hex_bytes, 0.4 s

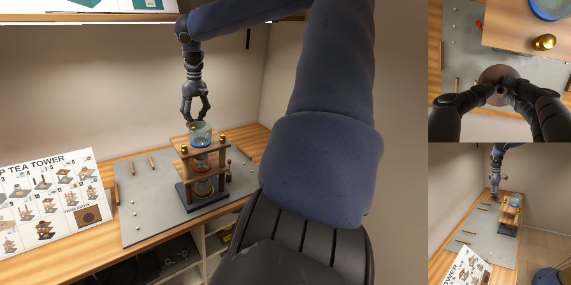R -81 372 788, -1 100 1, -83 0 -56, 13, tips 0 -20 176, 15 14 177, -15 16 178. Base. Head -62 32. Camera 1483, 0 53 85, 100 0 0

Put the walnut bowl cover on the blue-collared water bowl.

AAE8CB4678048037E1FFF800800800800800800800800800800800800800800
